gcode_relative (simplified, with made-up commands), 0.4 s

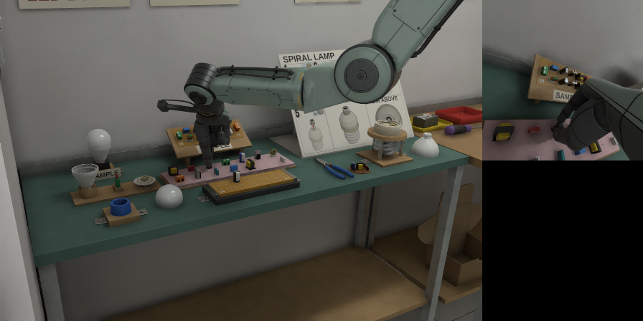R 563 -391 40, 0 -7 -100, -13 -99 7, 2, tips 19 41 148, 22 70 150, 8 53 81, -13 49 72. Base. Camera 482 715 472, 0 -93 -37, -100 0 1

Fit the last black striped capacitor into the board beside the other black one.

G91 G1 X-0.3 Y0.4 Z20.0 A0.0 B0.0 C0.0 S0.0
M100 (middle) 0.1 0.1 -2.6
M100 (ring) 0.0 1.0 -2.8
